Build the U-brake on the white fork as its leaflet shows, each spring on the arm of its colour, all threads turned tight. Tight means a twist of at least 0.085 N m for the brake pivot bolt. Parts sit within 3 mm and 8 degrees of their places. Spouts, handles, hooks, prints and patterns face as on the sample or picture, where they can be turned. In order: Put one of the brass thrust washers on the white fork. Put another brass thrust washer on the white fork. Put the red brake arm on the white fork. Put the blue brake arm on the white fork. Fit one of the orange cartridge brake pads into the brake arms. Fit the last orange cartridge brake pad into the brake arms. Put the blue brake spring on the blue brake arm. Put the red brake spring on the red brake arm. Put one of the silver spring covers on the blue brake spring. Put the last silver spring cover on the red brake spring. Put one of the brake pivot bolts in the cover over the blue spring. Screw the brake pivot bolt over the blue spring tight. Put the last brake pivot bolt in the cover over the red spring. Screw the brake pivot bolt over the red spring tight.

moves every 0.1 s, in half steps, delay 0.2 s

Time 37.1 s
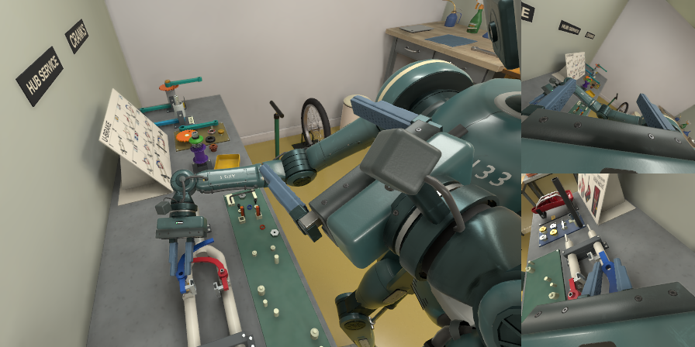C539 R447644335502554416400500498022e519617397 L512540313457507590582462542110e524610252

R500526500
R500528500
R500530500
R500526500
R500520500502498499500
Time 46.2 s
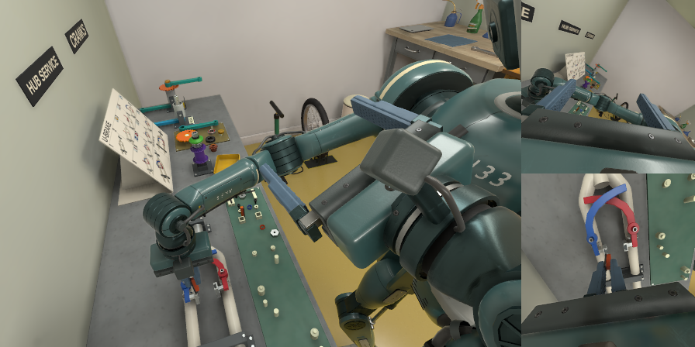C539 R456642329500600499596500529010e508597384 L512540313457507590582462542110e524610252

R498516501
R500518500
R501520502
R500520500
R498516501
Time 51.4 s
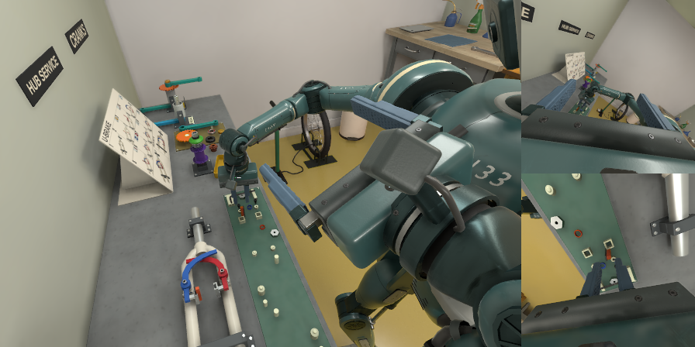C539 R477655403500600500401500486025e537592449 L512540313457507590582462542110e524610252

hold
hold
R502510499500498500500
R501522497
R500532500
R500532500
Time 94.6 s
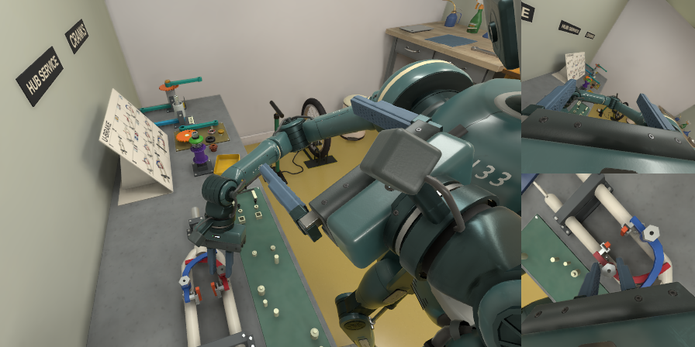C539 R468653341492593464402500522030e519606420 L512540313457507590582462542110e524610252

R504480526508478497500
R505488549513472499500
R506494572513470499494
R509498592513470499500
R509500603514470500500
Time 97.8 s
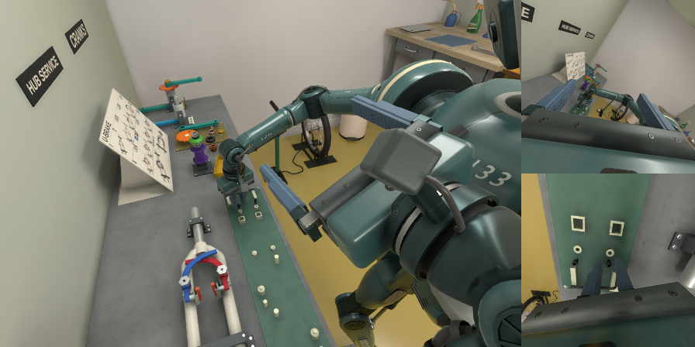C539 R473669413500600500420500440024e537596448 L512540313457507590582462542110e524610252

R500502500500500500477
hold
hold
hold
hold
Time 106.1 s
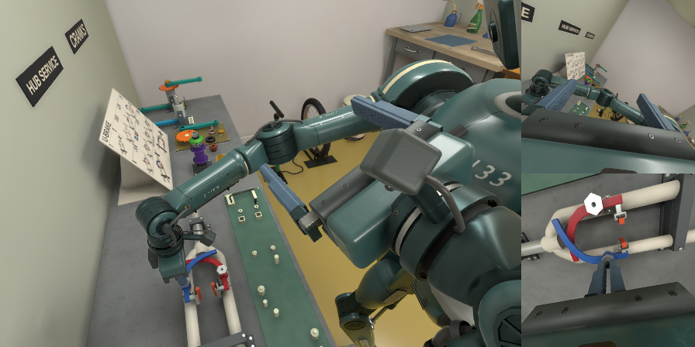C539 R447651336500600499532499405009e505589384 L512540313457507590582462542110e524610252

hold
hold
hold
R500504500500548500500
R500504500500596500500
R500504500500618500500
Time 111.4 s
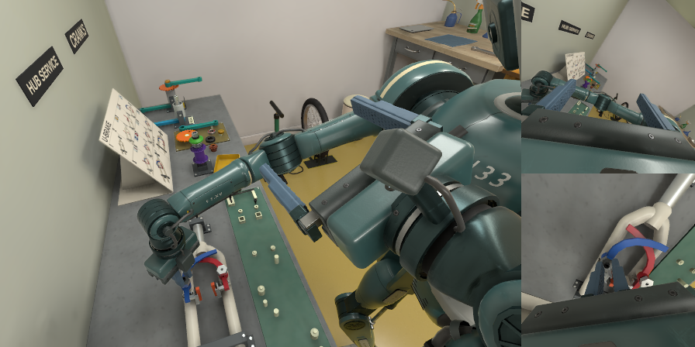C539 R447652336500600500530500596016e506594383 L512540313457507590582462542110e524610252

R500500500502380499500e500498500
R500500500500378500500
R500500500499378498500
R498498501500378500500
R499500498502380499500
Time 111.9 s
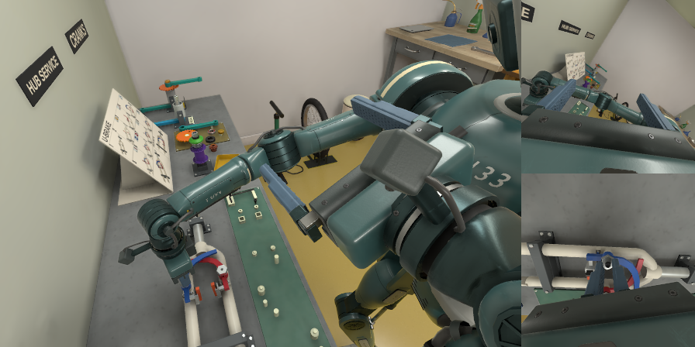C539 R447652337500600500428500569016e506593384 L512540313457507590582462542110e524610252

R500502500502380499500
R500500500501378497500
R498500501500378500500
R500500500500378500500
R500500500502380499500
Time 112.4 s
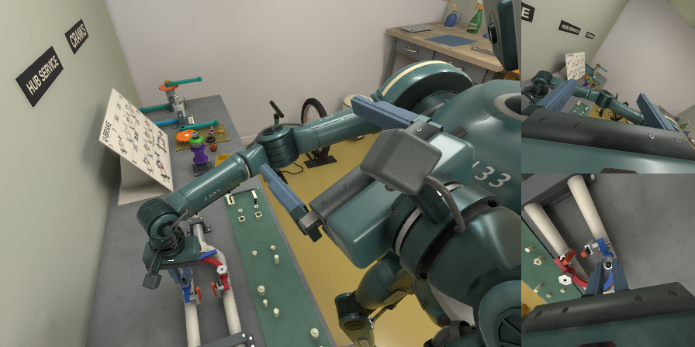C539 R447652336500600500406500466016e505591384 L512540313457507590582462542110e524610252

R502500499501382497485
R502500499501418497500
R500500500500466500500
hold
R501500502500502500500
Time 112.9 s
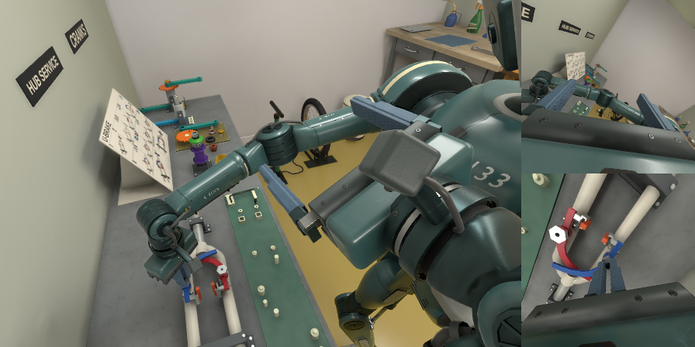C539 R447652336500600500459500409009e505589384 L512540313457507590582462542110e524610252

R501500502500540500500
R501500502500588500500e503510498
R501500502500616500500
R501500502500622500500
R502500503498624501500
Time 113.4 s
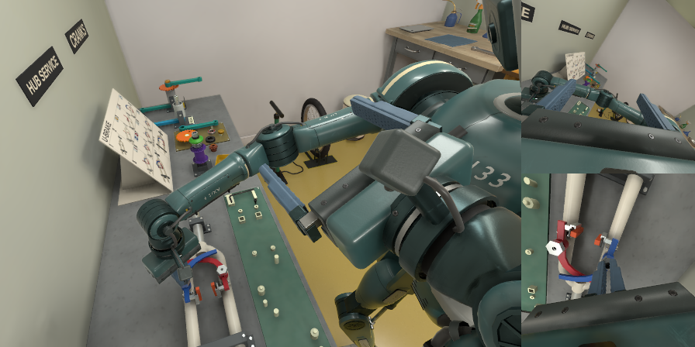C539 R447652336500600500420500440009e505591384 L512540313457507590582462542110e524610252

R502500503498624501500
R502500503500624500500
R502500503500624500500
R502500503500624500500
R502500503500624500500
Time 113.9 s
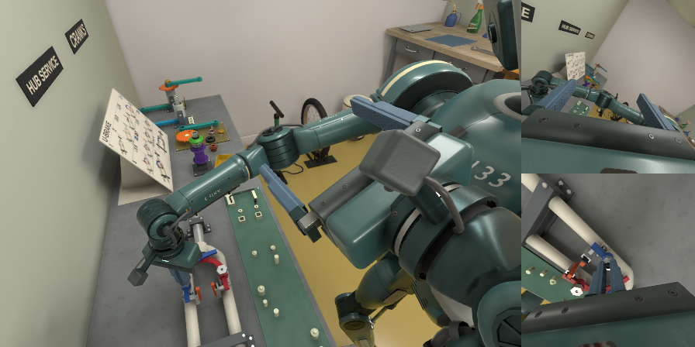C539 R447652336500600500411500545009e506592384 L512540313457507590582462542110e524610252

R504500502500624500500e505514497
R504500502500624500500
R504500502500624500500
R504500502500622500500
R504500502500624500500
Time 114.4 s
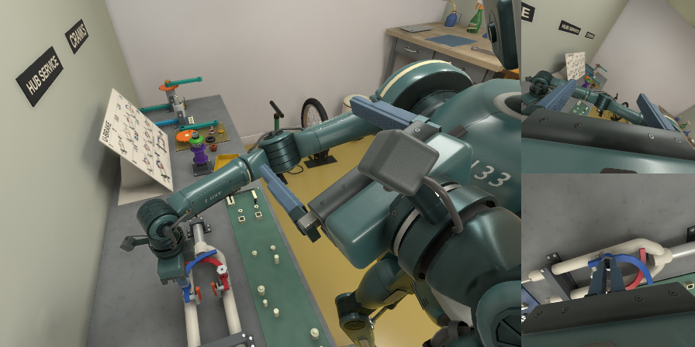C539 R447652336500600500501500600009e507594383 L512540313457507590582462542110e524610252

R504500502500624500500
R504500502500624500500
R503500501500624500500
R503500501498624501500
R503500501498624501500e507518496
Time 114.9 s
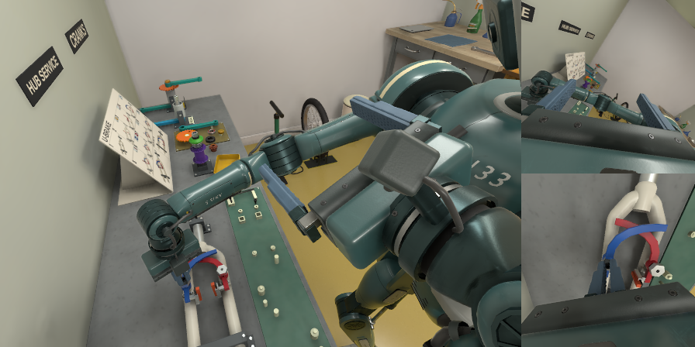C539 R447652336500600500590500544009e507596381 L512540313457507590582462542110e524610252

R503500501498622501500
R503500501500620500500
R503500501500584500500
R503500501500538500500
hold
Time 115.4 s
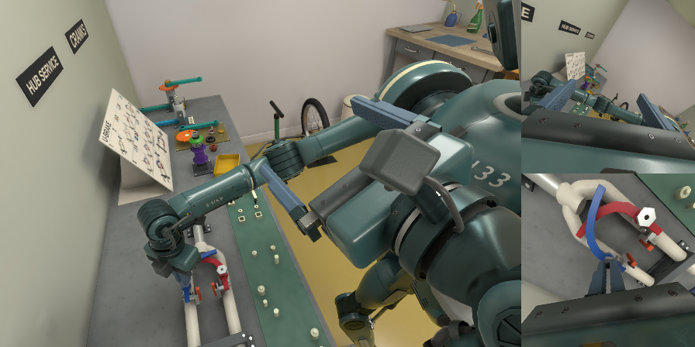C539 R447652336500600500586500448009e508599380 L512540313457507590582462542110e524610252

hold
R500500500
hold
hold
hold
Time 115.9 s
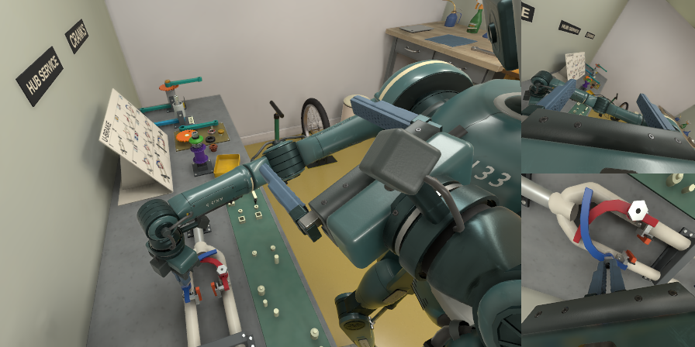C539 R447652336500600500583500445009e508598380 L512540313457507590582462542110e524610252

R500500500500500500510
R500500500500500500507
hold
R501500502500470500500
R501500502500422500500
R501498502502388499500
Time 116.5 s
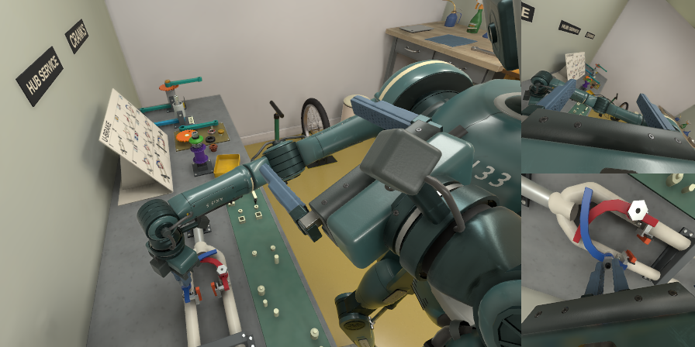C539 R447652336500600500587500451016e508599380 L512540313457507590582462542110e524610252

R502498499502380499500
R500500500501378497500
R500500500499378498500
R500500500500380500500
R500500500500380500500
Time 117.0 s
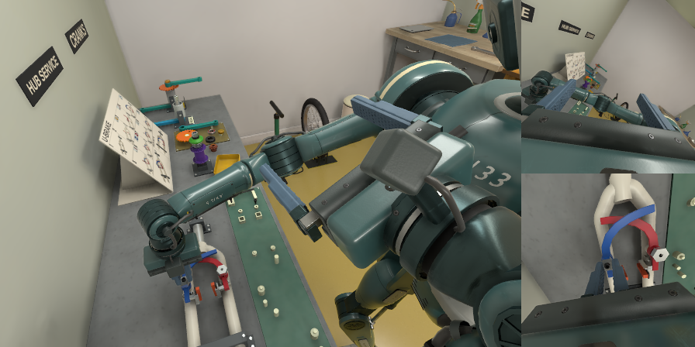C539 R447652336500600500585500553016e507596382 L512540313457507590582462542110e524610252

R500500500502378499500
R498500501502378499500
R500500500502380499500
R500500500499380498500
R500500500499378498500e498498501
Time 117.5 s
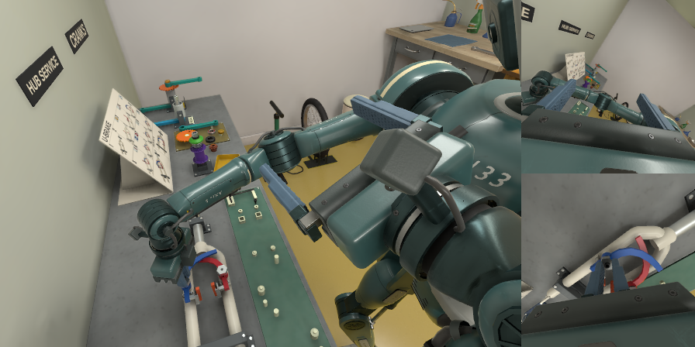C539 R447652336500600500491500600016e506593383 L512540313457507590582462542110e524610252

R498500501502378499500
R500500500502380499500
R500498500500378500500
R500500500499380498500
R500500500502378499500
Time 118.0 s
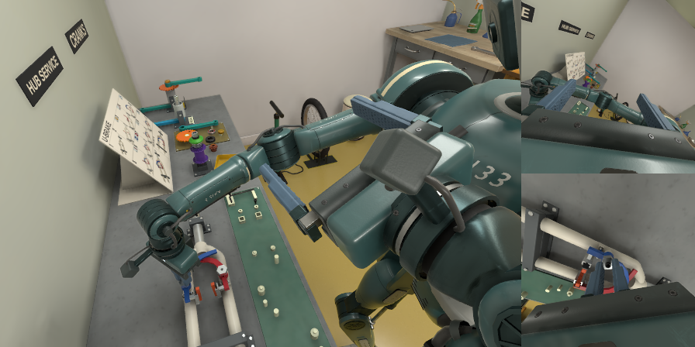C539 R447652336500600500407500536016e506592384 L512540313457507590582462542110e524610252

R499500498502378499500
R500500500500378500500
R500500500499380498500
R501500502501380497485
R499500498502408499500
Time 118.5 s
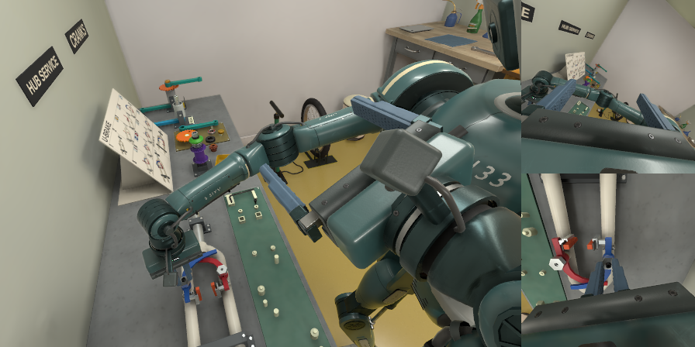C539 R447652337500600500426500433016e505590385 L512540313457507590582462542110e524610252

R499500498500456500500
hold
hold
R501500502500532500500
R501500502500580500500e504512500
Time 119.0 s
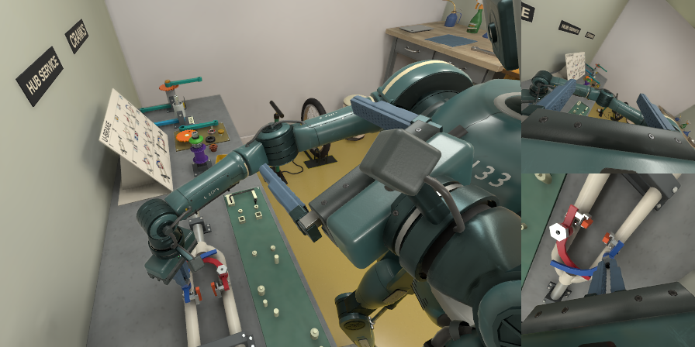C539 R447652336500600500460500408009e505589384 L512540313457507590582462542110e524610252

R501500502500612500500
R503500501498622501500
R501500502499624503500
R501500502500624500500
R501500502500622500500
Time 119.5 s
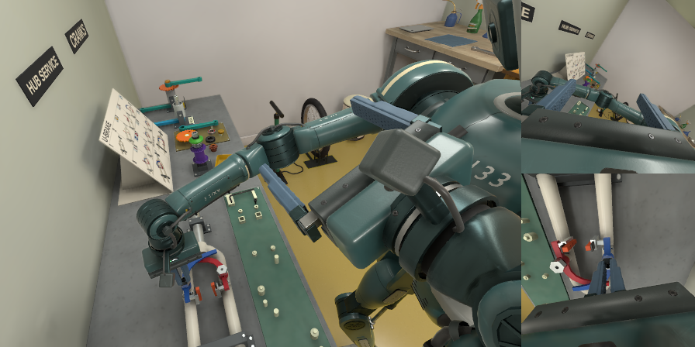C539 R447652336500600500403500476009e505591384 L512540313457507590582462542110e524610252

R501500502498622501500
R501500502498622501500
R501500502500622500500
R501500502500622500500
R501500502500622500500
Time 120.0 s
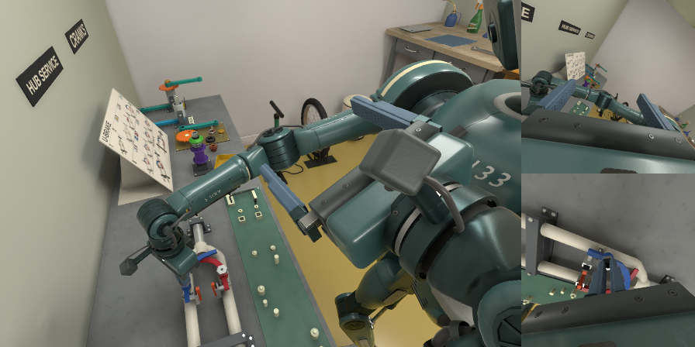C539 R447652336500600500436500577009e506592383 L512540313457507590582462542110e524610252

R501500502500622500500e505514497
R501500502501620502500
R501500502501620502500
R501500502498622501500
R501500502498622501500
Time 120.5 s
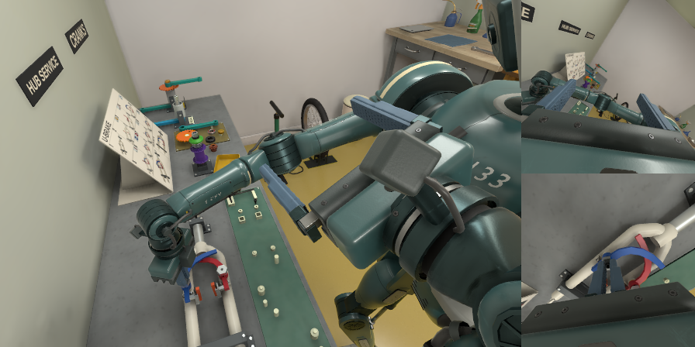C539 R447652336500600500540500592009e507595382 L512540313457507590582462542110e524610252

R501500502500622500500
R502500503500620500500
R504500502500620500500
R504500502500622500500
R504500502500622500500e506514491
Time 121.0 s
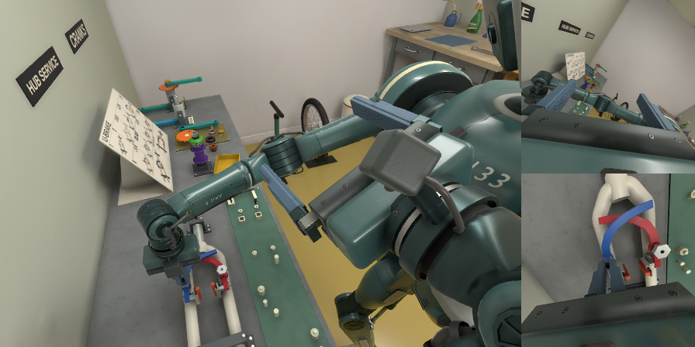C539 R447652336500600500600500505009e507597382 L512540313457507590582462542110e524610252

R504500502500590500500
R504500502500544500500
hold
hold
R500500500500500500500
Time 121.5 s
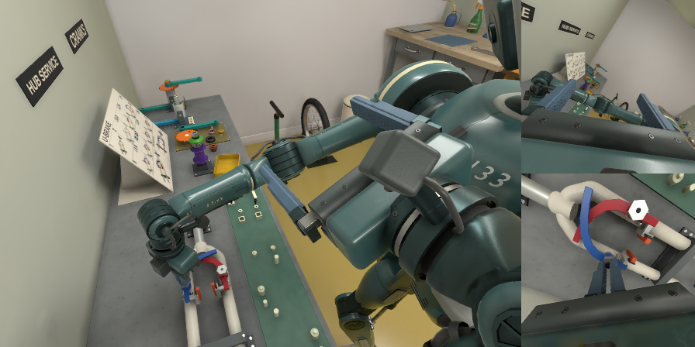C539 R447652336500600499583500444009e508599380 L512540313457507590582462542110e524610252

hold
hold
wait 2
R501500502500500500510
R501500502500500500507
hold
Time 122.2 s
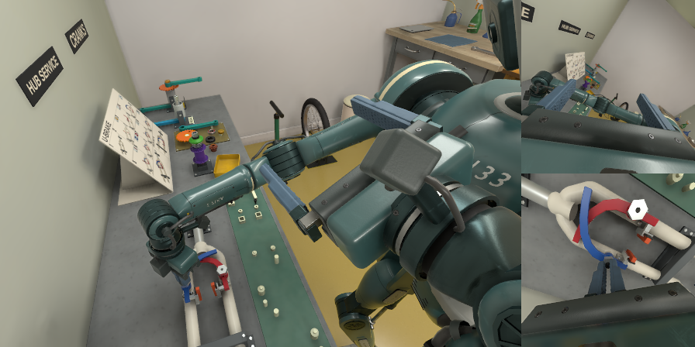C539 R447652336500600499583500444011e508599380 L512540313457507590582462542110e524610252

hold
R501498497502476499500
R502498499502430499500
R503500501502394499500
R499502503502380499500
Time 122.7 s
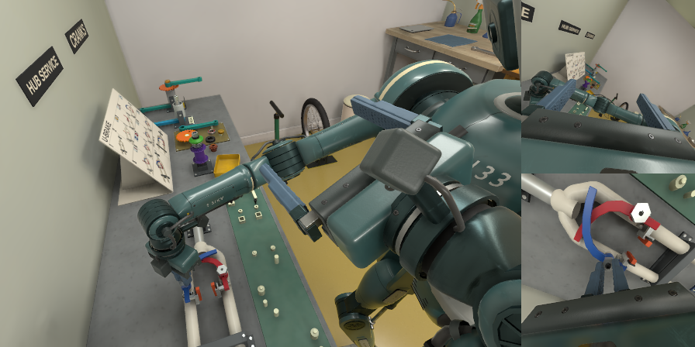C539 R447652336500600500593500464016e508598380 L512540313457507590582462542110e524610252

R498500501501378497500
R500500500499378498500
R501500502500378500500
R500500500500380500500
R499498498502380499500
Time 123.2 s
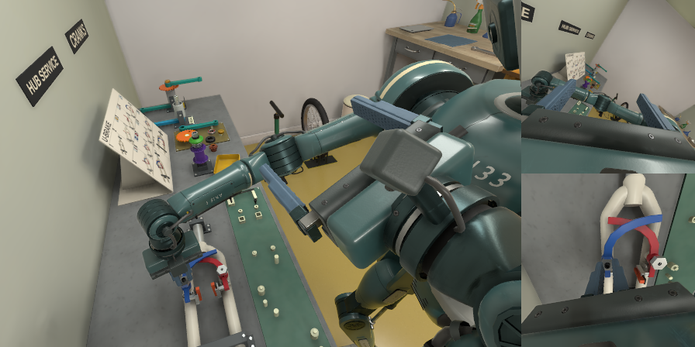C539 R447652337500600500574500567016e507596383 L512540313457507590582462542110e524610252

R500500500502378499500
R500500500502378499500
R500500500499380498500
R500500500499380498500e498498501
R498500501500380500500
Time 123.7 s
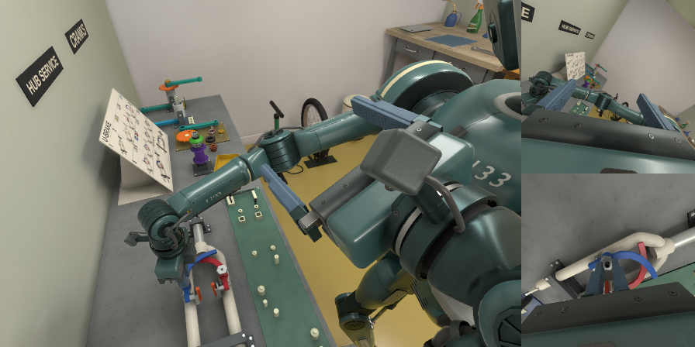C539 R447652336500600500473500596016e506593383 L512540313457507590582462542110e524610252

R500500500502378499500
R500500500502378499500
R500500500502378499500
R498500501500378500500
R500500500499378498500
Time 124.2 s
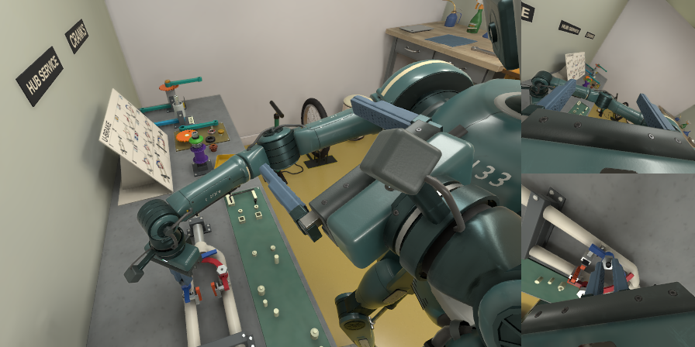C539 R447652336500600500402500519016e506592384 L512540313457507590582462542110e524610252

R500500500501380497500
R500500500502378499500
R502500499502378499500
R500500500500402500485
R500500500500448500500
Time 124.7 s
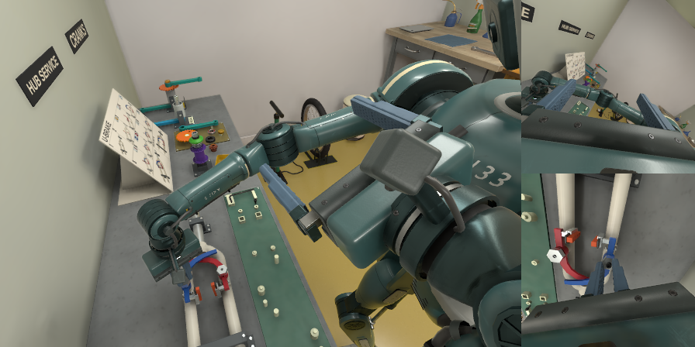C539 R447652337500600500440500420016e505590384 L512540313457507590582462542110e524610252

R500500500500484500500
hold
R501500502500522500500
R501500502500568500500e502512496
R501500502500606500500
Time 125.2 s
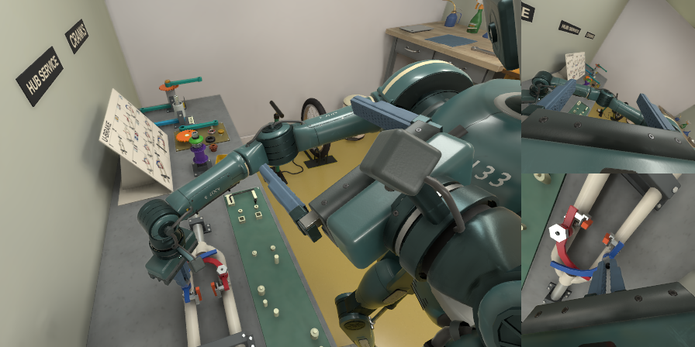C539 R447652336499600500455500411009e505589384 L512540313457507590582462542110e524610252

R502500503500620500500
R502500503498622501500
R502500503498622501500
R502500503498622501500
R502500503500622500500
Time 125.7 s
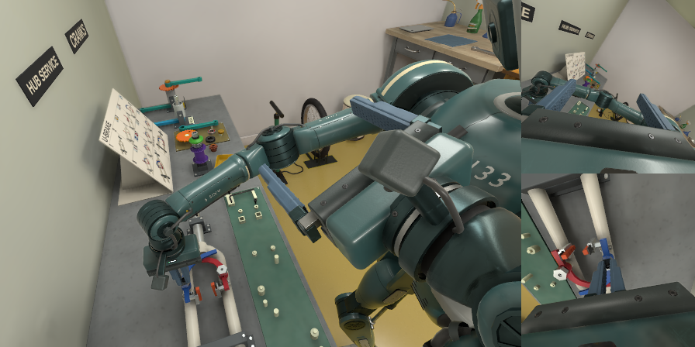C539 R447652336500600500400500492009e506592384 L512540313457507590582462542110e524610252

R502500503500622500500
R502500503500622500500
R502500503500622500500
R504500502500622500500
R504500502500622500500
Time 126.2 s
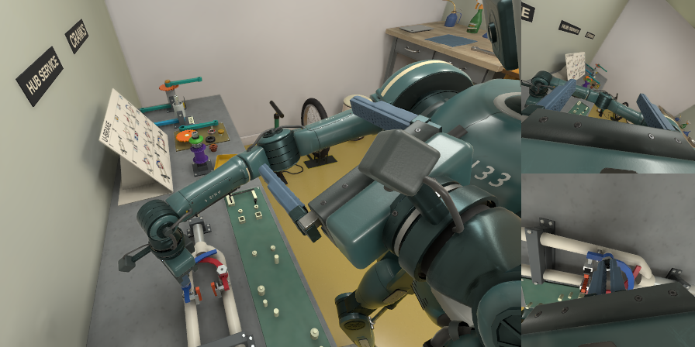C539 R447652336500600500447500585009e506593383 L512540313457507590582462542110e524610252

R504500502500622500500e506514498
R504500502500606500500
R504500502500576500500
R504500502500554500500
R504500502500544500500
